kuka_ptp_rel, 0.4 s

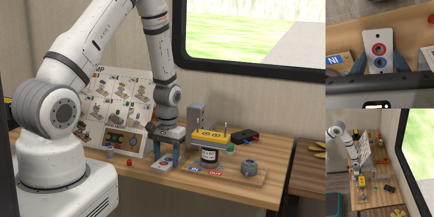R joints 13 40 125 1 15 -10, 468 -95 15, 0 0 -100, 7 100 0, 56. Torso joints 597. Base. Camera -509 -542 566, 85 40 -33, 43 -90 1

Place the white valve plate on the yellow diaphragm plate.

PTP_REL {A1 0.07, A2 -2.41, A3 0.50, A4 -0.09, A5 1.90, A6 -0.23}
GRIP(43.8)
